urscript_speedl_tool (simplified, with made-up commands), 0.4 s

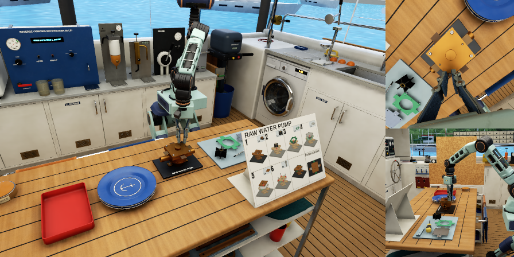R -21 631 989, 0 100 0, -100 0 -2, 13. Base. Camera 745, 2 50 87, 100 -5 0

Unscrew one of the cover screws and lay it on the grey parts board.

speedl(in_tool([0.000, 0.000, 0.000, 0.01, 0.00, 0.08]), a=5)
rq_move(255)
set_base([0.000, 0.000, 0.000])
